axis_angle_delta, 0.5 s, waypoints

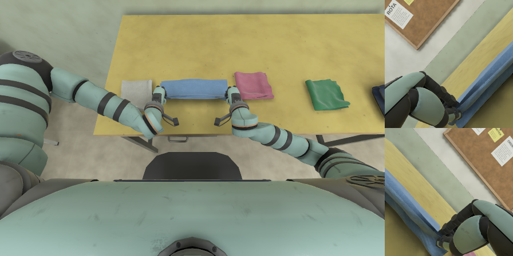R 438 -152 841, 51 0 -86, 86 0 51, 0, tips 12 28 104, 18 39 104, 4 42 107. L 438 121 841, 51 0 -86, -86 0 -51, 0, tips 13 -28 104, 18 -39 105, 4 -41 105. Base. Head 0 63. Camera 125 0 1324, 32 0 -95, 0 -100 0

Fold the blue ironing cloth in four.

right position: -3.2 0.0 -1.5; rotation: 0.01 -1.00 0.00 4.2; thumb: 0.5 3.4 -1.8; index: -0.4 -2.1 -1.3; middle: 0.1 -1.5 -0.9
left position: -3.3 0.1 -1.5; rotation: 0.01 -1.00 -0.04 4.4; thumb: 0.4 -3.5 -1.8; index: -0.4 2.3 -1.4; middle: 0.0 1.2 -0.8
base: 0.0 0.0 0.0
head: 0.0 -0.1
